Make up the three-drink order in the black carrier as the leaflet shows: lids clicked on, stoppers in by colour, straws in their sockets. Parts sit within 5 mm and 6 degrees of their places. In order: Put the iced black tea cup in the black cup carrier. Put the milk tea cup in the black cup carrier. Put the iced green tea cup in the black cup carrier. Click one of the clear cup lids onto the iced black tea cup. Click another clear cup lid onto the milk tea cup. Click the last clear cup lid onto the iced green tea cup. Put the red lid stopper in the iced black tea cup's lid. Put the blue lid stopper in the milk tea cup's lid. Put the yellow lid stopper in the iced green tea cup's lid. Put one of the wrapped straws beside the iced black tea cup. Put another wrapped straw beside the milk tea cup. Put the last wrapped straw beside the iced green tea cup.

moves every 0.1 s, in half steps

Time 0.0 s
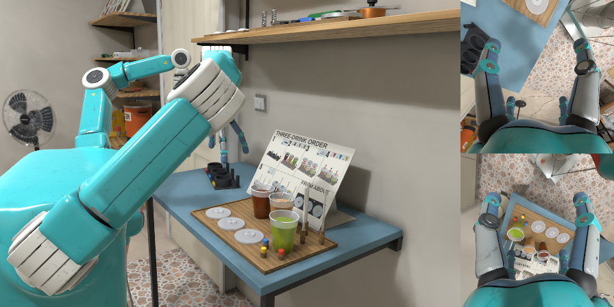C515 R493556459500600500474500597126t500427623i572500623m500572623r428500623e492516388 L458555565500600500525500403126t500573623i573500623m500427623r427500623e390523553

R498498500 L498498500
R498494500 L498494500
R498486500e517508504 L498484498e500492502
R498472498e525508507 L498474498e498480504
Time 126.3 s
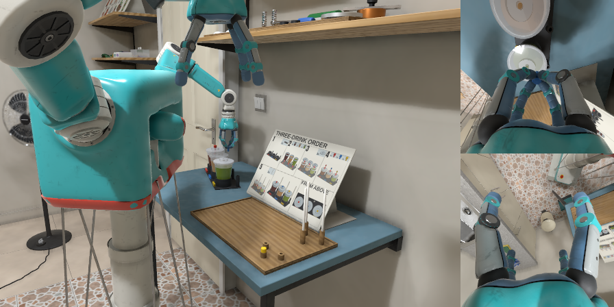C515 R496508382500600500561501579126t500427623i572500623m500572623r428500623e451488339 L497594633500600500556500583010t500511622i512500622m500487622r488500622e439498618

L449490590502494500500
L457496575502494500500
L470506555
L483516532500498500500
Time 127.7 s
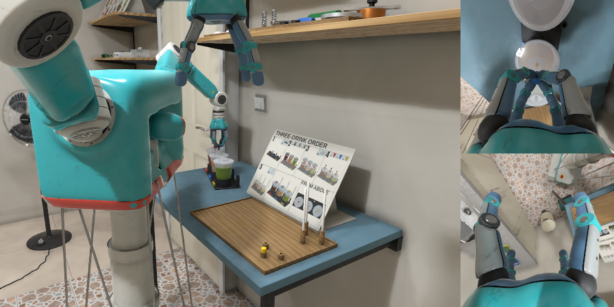C515 R496508382500600500561501579126t500427623i572500623m500572623r428500623e451488339 L487598651500600500552500585010t500511622i512500622m500487622r488500622e440499619

L499528508
L498522504
L498510500
hold
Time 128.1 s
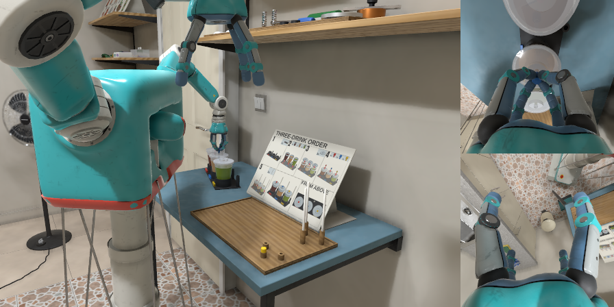C515 R496508382500600500561501579126t500427623i572500623m500572623r428500623e451488339 L487603652500600500552500585010t500511622i512500622m500487622r488500622e443501619

hold
hold
L500504500
L500510500
L500512502
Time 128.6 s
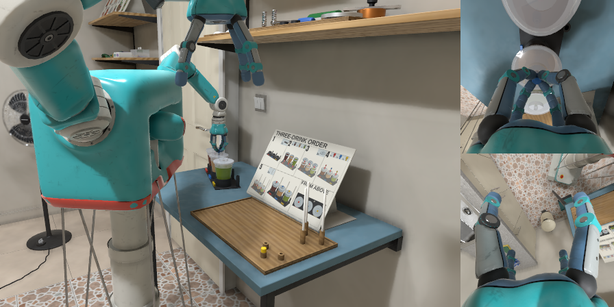C515 R496508382500600500561501579126t500427623i572500623m500572623r428500623e451488339 L487605652500600500552500585010t500511622i512500622m500487622r488500622e444501620

L500508502
L500506500
hold
L500504500
hold
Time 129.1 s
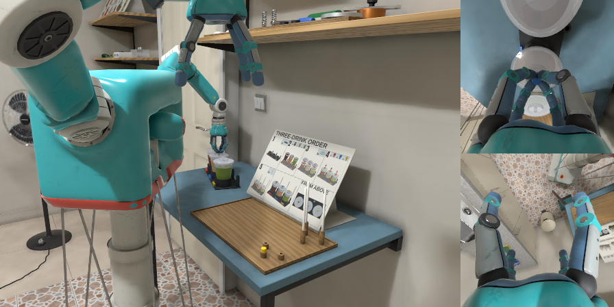C515 R496508382500600500561501579126t500427623i572500623m500572623r428500623e451488339 L487606652500600500552500585010t500511622i511500621m500488621r488500622e445502620

Li482499489m500519489r519499488
hold
Lt500491495i486499492m500515492r515499492
L500502500t500497499i495500498m500505498r505500498
Lt500501500i501500500m500499500r499500500
L500500500t500502500i502500500m500498500r498500500
L500498500t500503500i503500500m500497500r497500500
L500484500t500504500i504500500m500496500r496500500
L502468496t500508501i506500501m500493501r493500501
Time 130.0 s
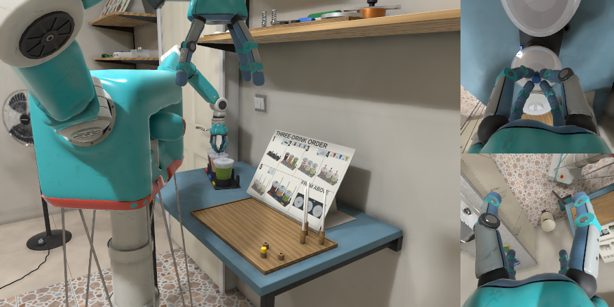C515 R496508382500600499561501579126t500427623i572500623m500572623r428500623e451488339 L488604652500600500552500585019t500515622i516500622m500483622r484500622e444501620

L512462483m500496501
L529464465i504500501m500497501
L546474443
L559484426
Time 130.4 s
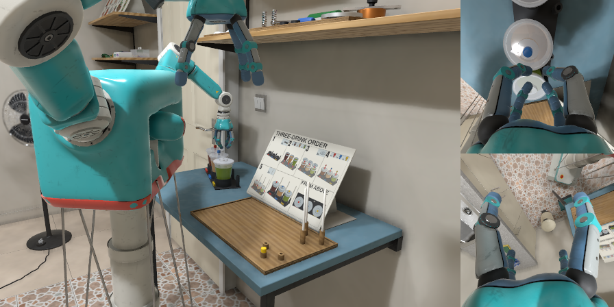C515 R496508382500600499561501579126t500427623i572500623m500572623r428500623e451488339 L495598643500600501552499585028t500521623i520500623m500480623r479500623e441499619

L559492413500502500500i501500500
L555498408
L550502404498502500500
L548506401
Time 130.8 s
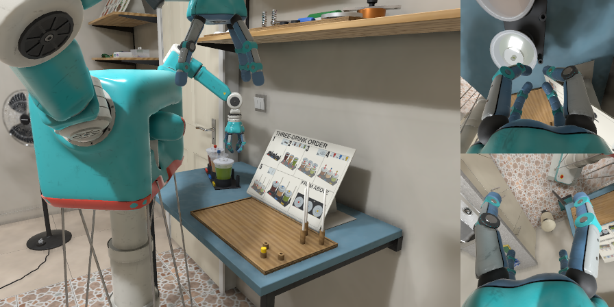C515 R496508382500600499561501579126t500427623i572500623m500572623r428500623e451488339 L507598622500600500553500585028t500521623i521500623m500479623r479500623e446500619

L544508401500502502500
L540508399
L534508398
L530508398
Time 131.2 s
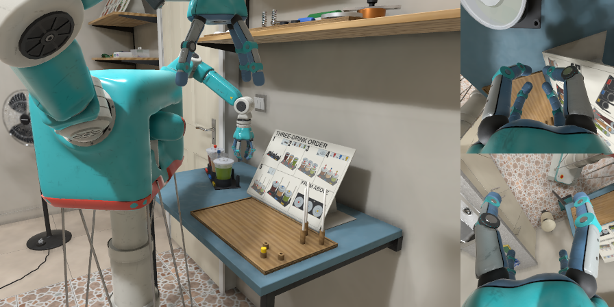C515 R496508382500600500561501579126t500427623i572500623m500572623r428500623e451488339 L515600600500600501554500584028t500521623i521500623m500479623r479500623e456505620

L528510397500502500500e564518493
L525510395
L525508393
L519510393498502500500
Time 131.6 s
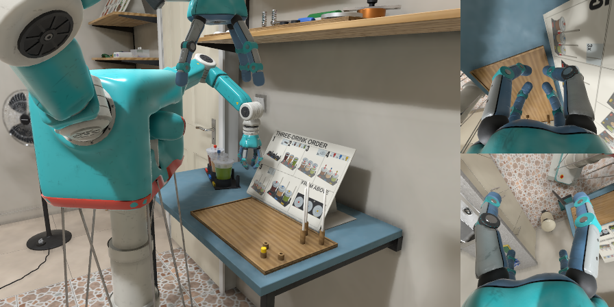C515 R496508382500600500561501579126t500427623i572500623m500572623r428500623e451488338 L521602577500600501555499583028t500521623i521500623m500479623r479500623e471509618

L517508396
L515508394e584524461
L513508392500500500500
L511508392500502500500
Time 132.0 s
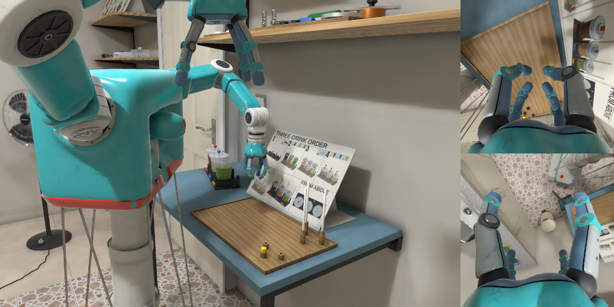C515 R496508382500600500561501579126t500427623i572500623m500572623r428500623e451488338 L524604553500600500556500583028t500521623i521500623m500479623r479500623e489515610

L509508393500502500500
L507508393
L507508393500502500500e575526426
L507508391e572524416
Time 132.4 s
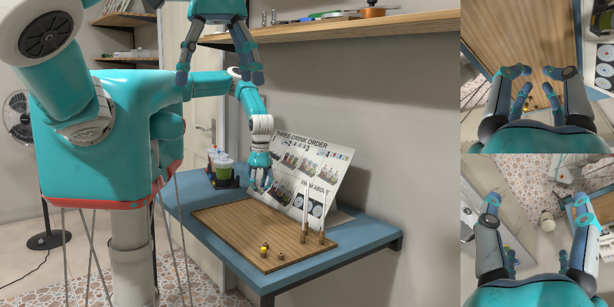C515 R496508382500600499561501579126t500427623i572500623m500572623r428500623e451488338 L526606530500600501557500582028t500521623i521500623m500479623r479500623e506521596

L503508391
L501508391500502500500
L501510393
L499510394
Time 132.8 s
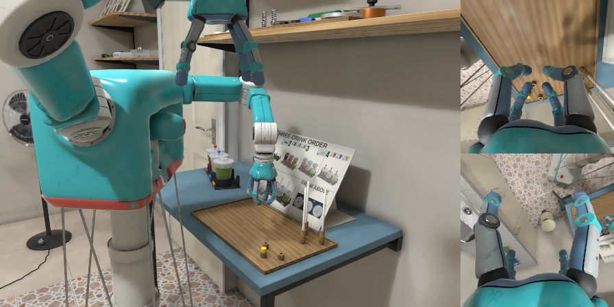C515 R496508382500600499561501579126t500427623i572500623m500572623r428500623e451488339 L526609506500600501558500582028t500521623i521500623m500479623r479500623e518528576

L499510392
L497512392498502500500e526520397
L495516396e518520398
L496518402500502498500e508526407
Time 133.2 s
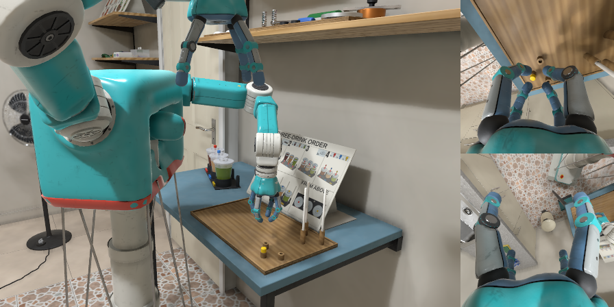C515 R496508382500600499561501579126t500427623i572500623m500572623r428500623e451488339 L525613483499600501559500581028t500521623i521500623m500479623r479500623e524533554

L496520420e502526419
L496522442e496526444
L497526470e495526470
L497528492e497518486
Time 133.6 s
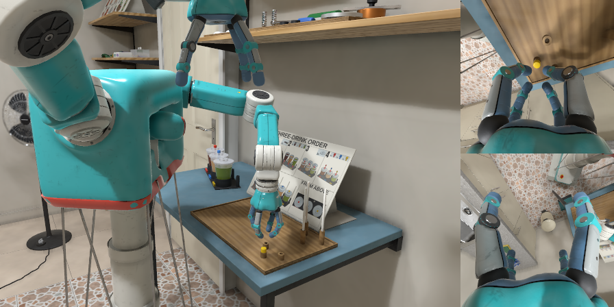C515 R496508382500600500561501579126t500427623i572500623m500572623r428500623e451488338 L525618472500600501559499581028t500521623i521500623m500479623r479500623e523539541

L498518500e498510496
hold
hold
hold
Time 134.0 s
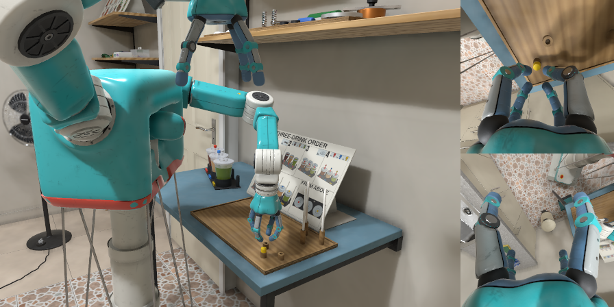C515 R496508382500600500561501579126t500427623i572500623m500572623r428500623e451488338 L525620472500600501559499581028t500521623i521500623m500479623r479500623e523540541

hold
L498508502
L498520502
L498530502
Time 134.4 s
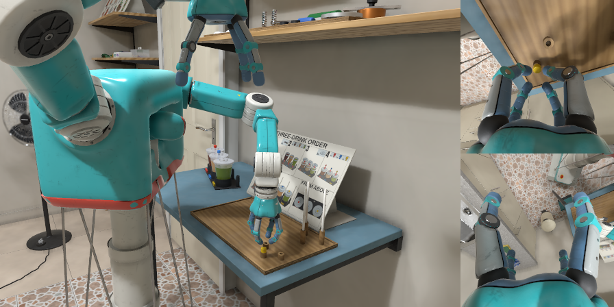C515 R496508382500600500561501579126t500427623i572500623m500572623r428500623e451488338 L525623473500600500559500581028t500521623i521500623m500479623r479500623e523541541

L498538502
L498534502
L498524502
L498512500
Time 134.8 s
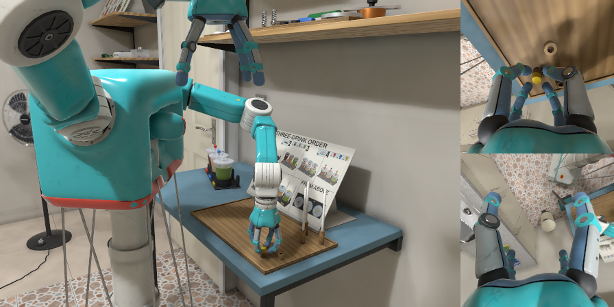C515 R496508382500600500561501579126t500427623i572500623m500572623r428500623e451488338 L524630473500600500559500581028t500521623i521500623m500479623r479500623e521546540

hold
hold
hold
L500496500t500495500i496500500m500505500r505500500
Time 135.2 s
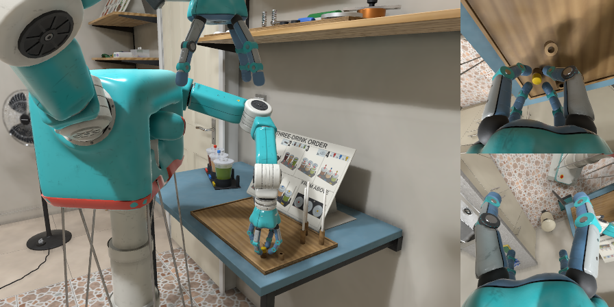C515 R496508382500600500561501579126t500427623i572500623m500572623r428500623e451488338 L524630473500600500559500581028t500521623i521500623m500479623r479500623e521546540

hold
Lt500495500i496500500m500505500r505500500
Lt500495500i495500500m500505500r505500500
Lr504500500
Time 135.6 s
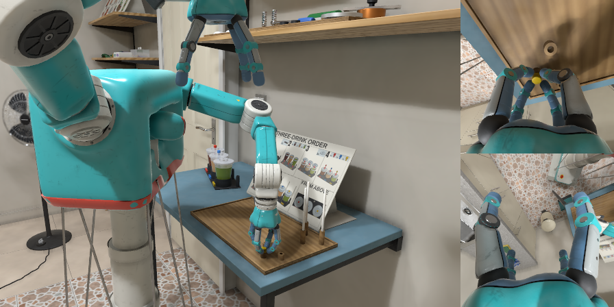C515 R496508382500600500561501579126t500427623i572500623m500572623r428500623e451488338 L525630473500600500559500581017t500515623i516500623m500485623r484500623e521546540

Lt500496498i494500497m500506497r506500497
Lt500489494i484500491m500517491r517500491
Lt500500501i499500500m500501500r501500500
Lt500498499i497500499m500505498r504500498
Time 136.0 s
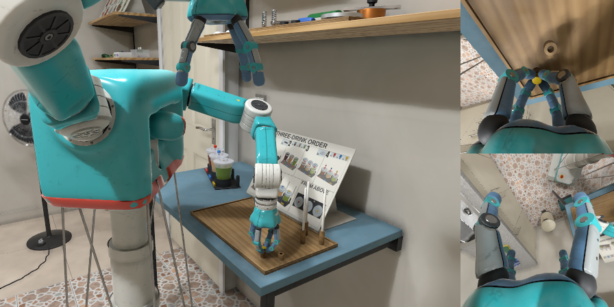C515 R496508382500600500561501579126t500427623i572500623m500572623r428500623e451488338 L525630473500600500559500581013t500513623i513500622m500487623r487500623e521546540

Lt500491495i488500494m500514493r513500493
Lt500486492i481500489m500520488r519500488
Lt500489494i484500491m500517490r516500491
Lt500490495i486500492m500516491r515500492
Lt500491495i487500493m500515492r514500493
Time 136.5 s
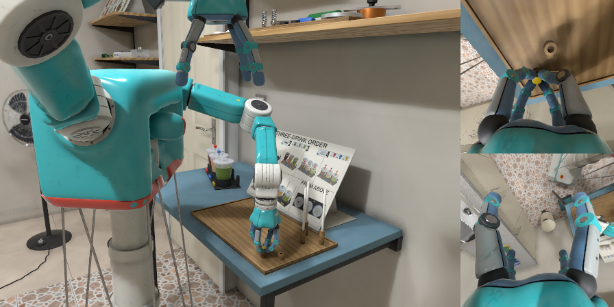C515 R496508382500600500561501579126t500427623i572500623m500572623r428500623e451488338 L525630473500600500559500581010t500511622i512500622m500488622r488500622e521546540

Lm500514492r513500493
L498490500t500492496i488500494m500513493
L498476500i489500494r512500493
L499468508t500493496r511500494
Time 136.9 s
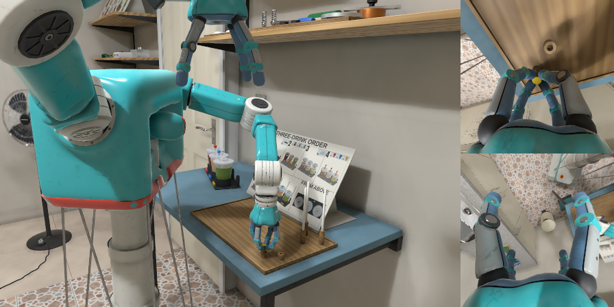C515 R497508382500600500561501579126t500427623i572500623m500572623r428500623e451488338 L525627473500600500559500581010t500512622i512500622m500488622r488500622e522545540

L500472522i490500495m500512494
L503476544m500511494r510500495
L505476570
L505474590500498500500m500512493r511500494
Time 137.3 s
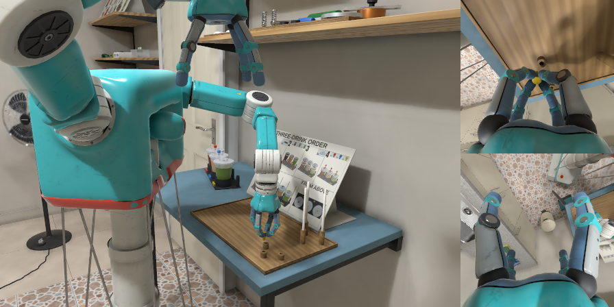C515 R497508382500600500561501579126t500427623i572500623m500572623r428500623e451488338 L526622484500600500559500581011t500512622i512500622m500488623r488500622e523540550

L505474604
L503474606t500492496i489500494m500513493r512500494e486462596
L503476608500498502500
L501476608
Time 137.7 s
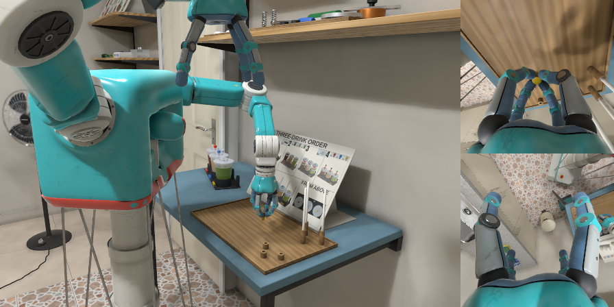C515 R496508382500600500561501579126t500427623i572500623m500572623r428500623e451488338 L527617508500600500557500582011t500512622i512500622m500488622r488500622e520533571

L499476611500498500500
L497476609
L495476607500498500500e448460584
L495476607
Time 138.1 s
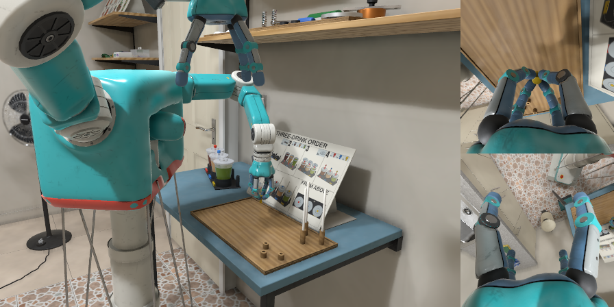C515 R496508382500600500561501579126t500427623i572500623m500572623r428500623e451489339 L527613529500600500557500582011t500512622i512500622m500488622r488500622e509525591

L493476607
L489476610502498500500
L487476608
L483476606500498500500
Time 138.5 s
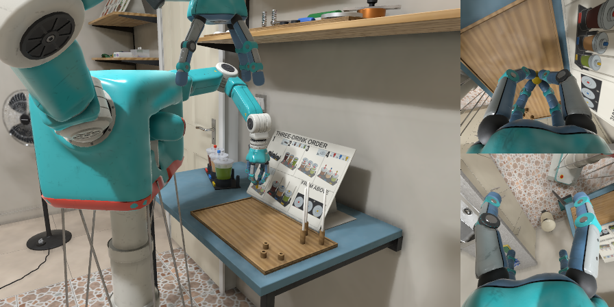C515 R496508382500600500561501579126t500427623i572500623m500572623r428500623e451489339 L525608555500600500556500583011t500512622i512500622m500488622r488500622e494518607

L481476607e417462549
L479476607500498500500e420462538
L475476605
L471478604500498500500
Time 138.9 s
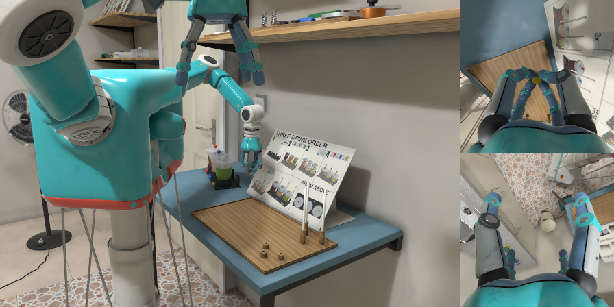C515 R496508382500600500561501579126t500427623i572500623m500572623r428500623e451488338 L520603578500600500555500584011t500512622i512500622m500488622r488500622e475510616

L466476602
L462476600500498500500
L458476599500498500500
L450476598
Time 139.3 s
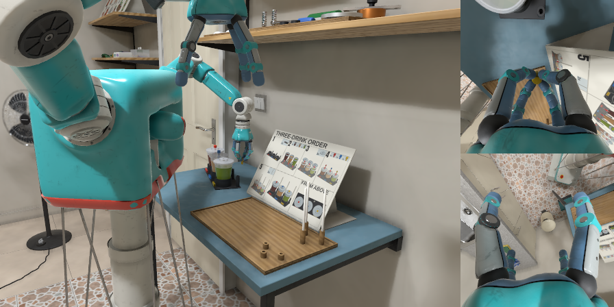C515 R496508382500600500561501579126t500427623i572500623m500572623r428500623e451488338 L513599598500600500554500584011t500512622i512500622m500488622r488500622e457504620

L445478594502498500500
L441480587
L438480581500498500500e431486493
L441484568e441490492
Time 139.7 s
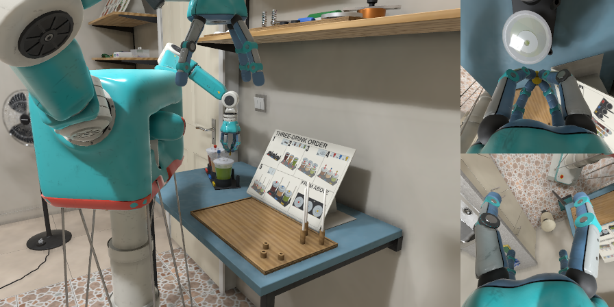C515 R496508382500600500561501579126t500427623i572500623m500572623r428500623e451488338 L500595619500600501552500585011t500512622i512500622m500488622r488500622e441500619

L453490549
L467502532
L486514516
L494514505
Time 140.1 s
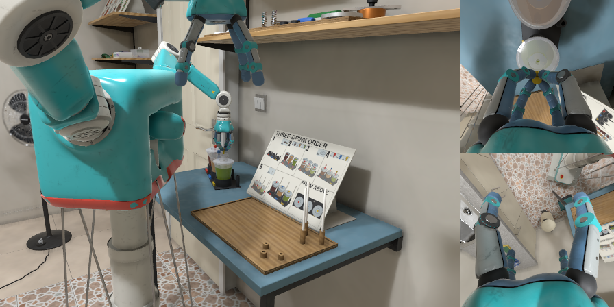C515 R496508382500600500561501579126t500427623i572500623m500572623r428500623e451488338 L494596625500600500552500585011t500512622i512500622m500488622r488500622e435498618

L498506500
hold
hold
L500498500
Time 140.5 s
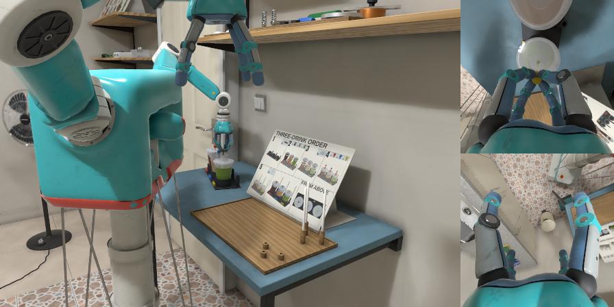C515 R496508382500600500561501579126t500427623i572500623m500572623r428500623e451488338 L494597625500600501552500585011t500512622i512500622m500488622r488500622e436498618

hold
hold
hold
L499506506
L499514512
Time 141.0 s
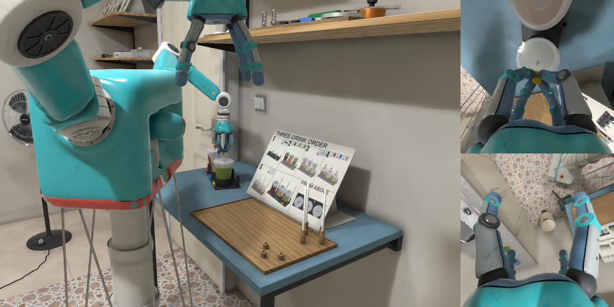C515 R496508382500600500561501579126t500427623i572500623m500572623r428500623e451488338 L494597625500600501552500585011t500512622i512500622m500488622r488500622e436499618

L501520510m500512494
L500520504
L500518502
L500514502
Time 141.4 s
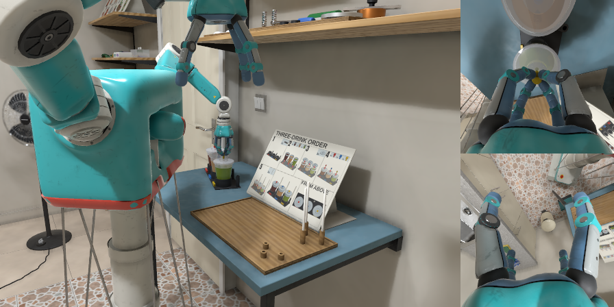C515 R496508382500600500561501579126t500427623i572500623m500572623r428500623e451488338 L494602627500600500552500585011t500511622i512500622m500488622r488500622e440500619

hold
L498500500
hold
hold
